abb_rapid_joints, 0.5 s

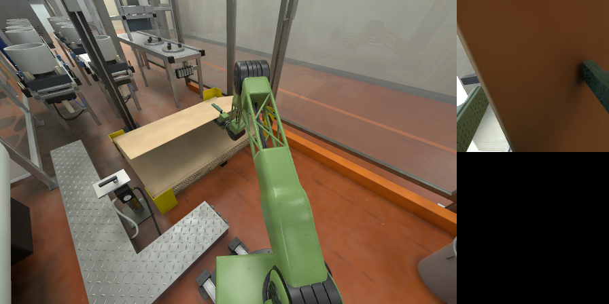R joints -6 60 100 -32 -84 -79, 1063 242 484, 76 62 20, 16 12 -98, 104. Torso joints 164. Base. Head -3 44. Camera 23 190 1089, 72 -4 -69, -5 -100 0
MoveAbsJ [-6.4,59.8,99.6,-32.4,-84.0,-79.1], vmax, fine, tool0;
g_MoveTo 104.0;
Set_torso [164.0];
Set_base [0.0,0.0,0.0];
Set_head [-3.0,44.0];

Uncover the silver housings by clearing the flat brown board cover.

MoveAbsJ [-5.8,57.7,102.0,-33.2,-82.6,-78.8], vmax, fine, tool0;
Set_base [0.1,0.1,0.0];
